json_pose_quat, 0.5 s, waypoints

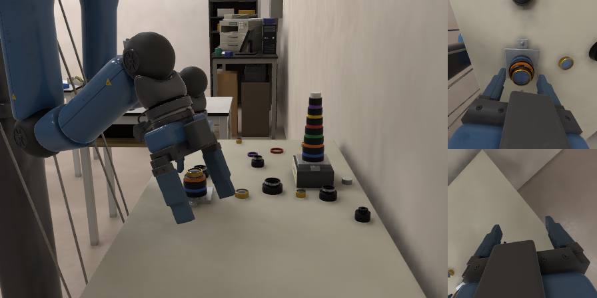R 395 -399 207, 37 -21 -91, -50 -87 0, 94. L 313 94 82, 0 0 -100, 99 -14 0, 67. Base. Camera 468 -1015 480, -7 95 -30, 100 7 -1
{"right": {"position": [0.395, -0.399, 0.207], "rotation": [0.056, 0.943, -0.252, 0.209], "gripper": 0.094}, "left": {"position": [0.313, 0.094, 0.082], "rotation": [0.000, 0.756, 0.655, -0.001], "gripper": 0.067}, "base": [0.000, 0.000, 0.000]}

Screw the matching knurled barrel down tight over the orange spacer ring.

{"right": {"rotation": [0.054, 0.944, -0.251, 0.207]}, "left": {"position": [0.406, 0.117, 0.098], "rotation": [-0.002, 0.666, 0.746, 0.000], "gripper": 0.069}}
